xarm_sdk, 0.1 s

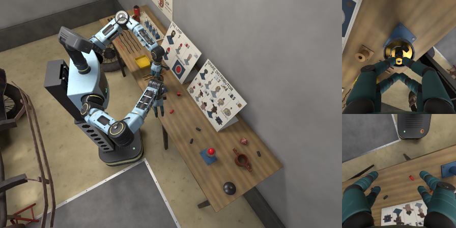R 423 -201 221, 0 0 -100, 0 100 0, 84, tips 19 -50 131, 19 50 131, -19 50 131, -19 -50 131. L 458 122 156, -10 7 -99, -54 -84 0, 9, tips 19 12 130, 19 -13 131, -19 -5 128, -19 6 127. Base. Camera 382 -799 1219, 10 48 -87, 98 -19 0
right.set_servo_cartesian([422.6, -200.8, 220.8, -180.0, -0.1, 180.0])
right.set_gripper_position(641)
right.move_thumb(18.6, -50.2, 131.0)
right.move_index(18.6, 50.2, 131.2)
right.move_middle(-18.6, 50.2, 131.2)
right.move_ring(-18.6, -50.2, 131.2)
left.set_servo_cartesian([457.7, 122.1, 156.4, 179.9, 7.1, -32.8])
left.set_gripper_position(65)
left.move_thumb(19.0, 12.2, 130.4)
left.move_index(18.6, -12.6, 130.7)
left.move_middle(-18.6, -5.5, 127.5)
left.move_ring(-18.6, 6.1, 127.5)
base.move(0.0, 0.0, 0.0)

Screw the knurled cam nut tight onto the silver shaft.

right.set_servo_cartesian([422.8, -200.6, 220.6, -180.0, -0.1, 180.0])
right.set_gripper_position(642)
right.move_thumb(18.6, -50.3, 130.6)
right.move_index(18.6, 50.5, 131.0)
right.move_middle(-18.6, 50.5, 131.0)
right.move_ring(-18.6, -50.5, 131.0)
left.set_servo_cartesian([466.1, 129.5, 156.4, 179.9, 7.1, -68.8])
left.set_gripper_position(0)
left.move_thumb(18.8, 1.5, 125.5)
left.move_index(18.6, 4.9, 123.2)
left.move_middle(-18.6, 2.6, 123.5)
left.move_ring(-18.6, -2.0, 123.4)
